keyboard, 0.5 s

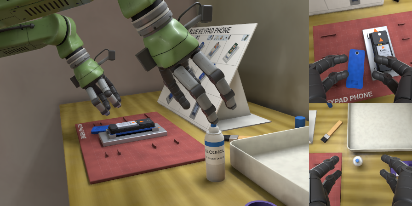R 75 127 533, 47 87 15, 30 0 -95, 89, tips 18 -53 146, 18 52 146, -18 52 146, -18 -53 147. L -126 202 860, 49 87 5, 10 0 -100, 49, tips 18 33 132, 18 -32 132, -18 -32 132, -18 32 132. Camera 275, -2 22 97, 100 8 0

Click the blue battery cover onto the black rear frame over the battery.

L> a10 f24 w11 e2 j1
